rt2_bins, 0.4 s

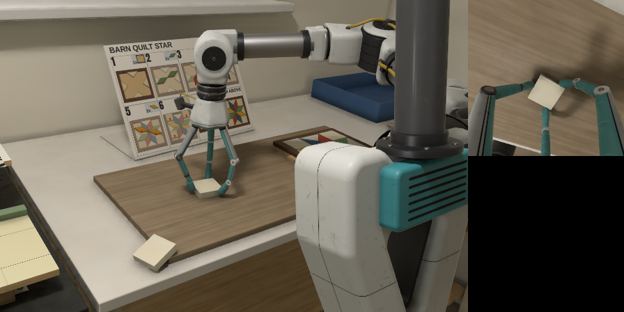R 575 -60 814, 0 0 -100, -12 -99 0, 60, tips 0 -33 199, 33 18 200, -34 19 200. Base. Camera -221 446 1316, 74 -53 -41, -56 -83 7

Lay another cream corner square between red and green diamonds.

0 122 87 151 130 130 133 188 128 128 128 128 129 128 128 128 128 128 128 128
